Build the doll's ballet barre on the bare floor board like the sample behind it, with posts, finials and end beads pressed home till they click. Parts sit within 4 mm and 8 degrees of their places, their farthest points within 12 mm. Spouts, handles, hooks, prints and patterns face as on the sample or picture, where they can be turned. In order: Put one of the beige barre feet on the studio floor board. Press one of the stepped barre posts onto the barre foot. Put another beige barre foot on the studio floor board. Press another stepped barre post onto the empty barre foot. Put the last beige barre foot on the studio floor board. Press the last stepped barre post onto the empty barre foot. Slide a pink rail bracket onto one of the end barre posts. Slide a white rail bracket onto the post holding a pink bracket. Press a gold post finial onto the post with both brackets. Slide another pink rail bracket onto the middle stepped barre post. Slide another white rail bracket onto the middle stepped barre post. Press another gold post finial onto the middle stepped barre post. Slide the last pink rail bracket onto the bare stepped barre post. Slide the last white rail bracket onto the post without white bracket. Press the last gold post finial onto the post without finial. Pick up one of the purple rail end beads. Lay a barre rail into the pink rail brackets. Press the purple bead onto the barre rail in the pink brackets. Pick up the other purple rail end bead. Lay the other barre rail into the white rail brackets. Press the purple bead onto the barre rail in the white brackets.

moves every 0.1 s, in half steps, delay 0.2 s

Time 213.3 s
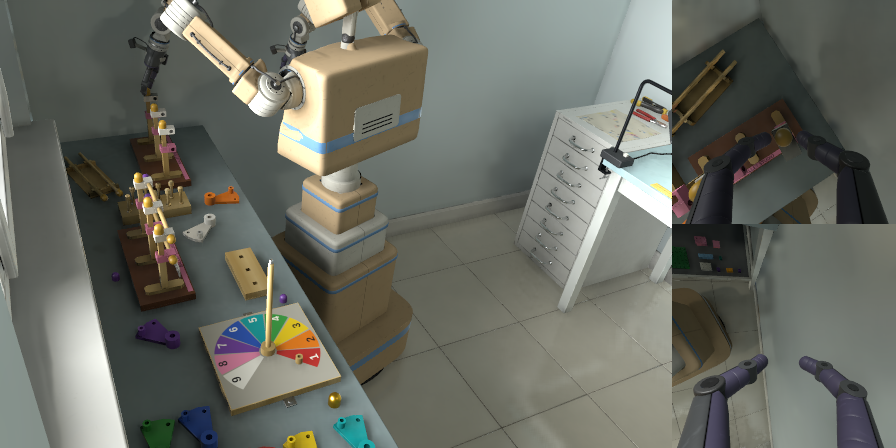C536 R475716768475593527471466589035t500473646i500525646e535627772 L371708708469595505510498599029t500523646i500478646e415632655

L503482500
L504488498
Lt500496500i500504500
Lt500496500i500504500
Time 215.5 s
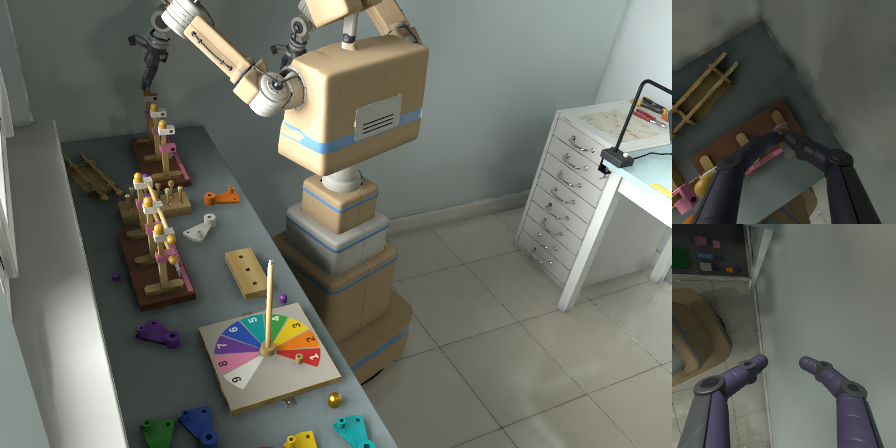C536 R475716768475593527471466589035t500473646i500525646e535627772 L371706708469595506510497599003t500508645i500489647e415631655

hold
L501506496
L504488495
L503484497
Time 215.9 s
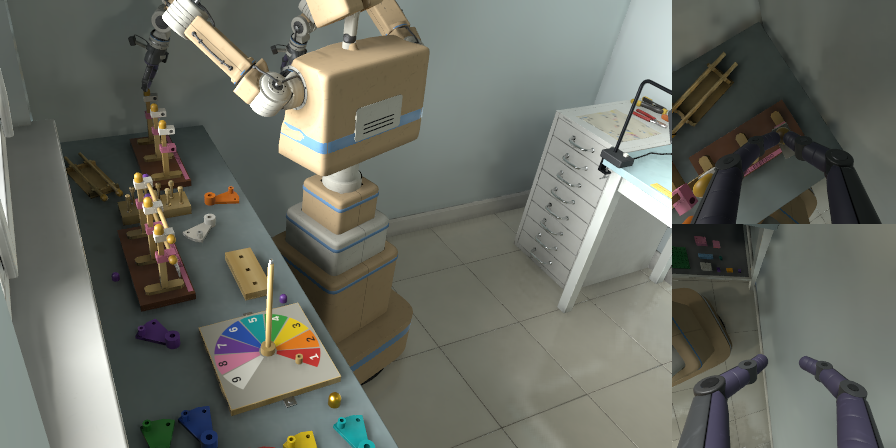C536 R475716768475593527471466589035t500473646i500525646e535627772 L371706708468595506510497599003t500507644i500488647e415632655

L504486498
L506484499t500502500i500503498
L504482498500498500500t500506501i500496500
L498492496507490498500t500520501i500481501
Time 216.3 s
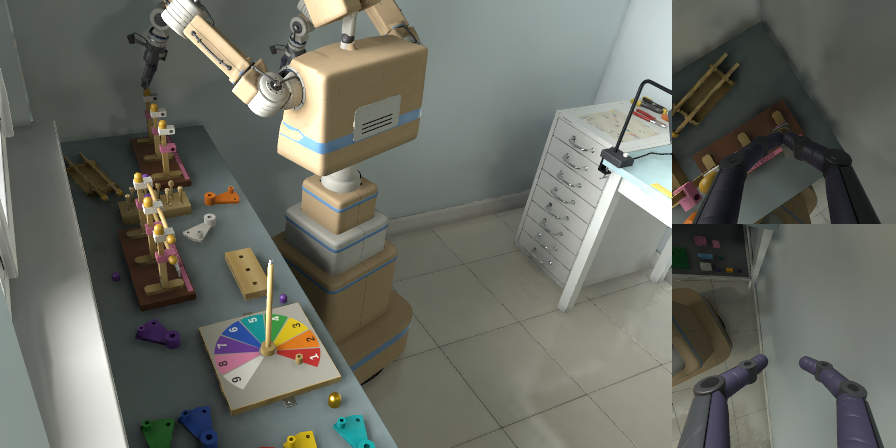C536 R475716768475593527471466589035t500473646i500525646e535627772 L371704708469595505510497599000t500506645i500493646e416631655

L491506495511482496500t500528501i500468501
L485516493515476494500t500538500i500460501
L484518495518472494500t500530500i500467500
L482520493519468492500
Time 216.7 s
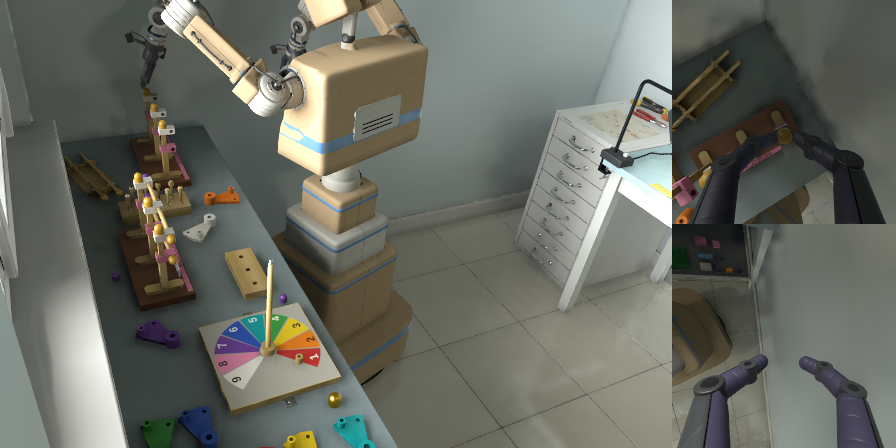C536 R475716768475593527471466589035t500473646i500525646e535627772 L370704707470595507503493600027t500523646i500479646e415631654

L482520493519468490500
L482520493519470490500i500497500
L482518493518470491500t500501500
L482518493516470490500
